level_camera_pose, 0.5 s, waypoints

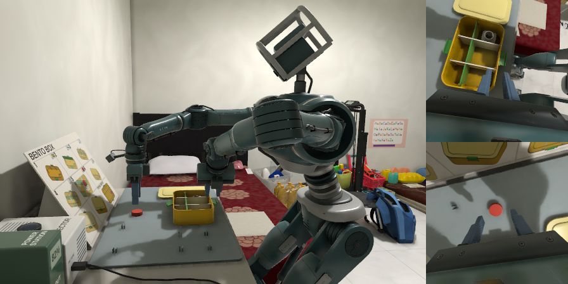R -252 354 1008, -1 100 1, -14 -1 99, 59. L 3 322 973, -8 81 58, 99 1 12, 24. Base. Camera 422, 0 16 99, 100 -1 0
R437588502499600501486499599059 L501580493492581558599501512024 B500500500

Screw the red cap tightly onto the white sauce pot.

R437594501499600501486499599048 L501586493492581558599501512016
